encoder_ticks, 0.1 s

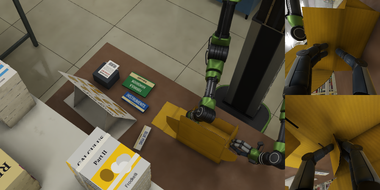R joints -23 20 63 -30 -98 -36, 581 -82 35, 31 2 -95, 41 90 16, 0, tips 0 -3 140, 12 11 148, -12 7 146. L joints 19 15 60 42 -89 -111, 524 155 100, 7 -99 -12, -1 11 -99, 18, tips 0 17 145, 12 -19 146, -12 -19 147. Torso joints 734. Base. Camera 1323 248 1730, -40 -34 -85, -61 79 -3
1785,2277,2765,1701,931,1643,0,0,-3,140,12,11,148,-12,7,146,2262,2214,2734,2521,1037,782,18,0,17,145,12,-19,146,-12,-19,147,734,0,0,2048

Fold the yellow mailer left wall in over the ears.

1785,2277,2755,1703,936,1644,0,0,20,126,12,-18,132,-12,-18,133,2189,2161,2917,2323,1022,918,24,0,22,146,12,-20,147,-12,-19,147,734,0,0,2048
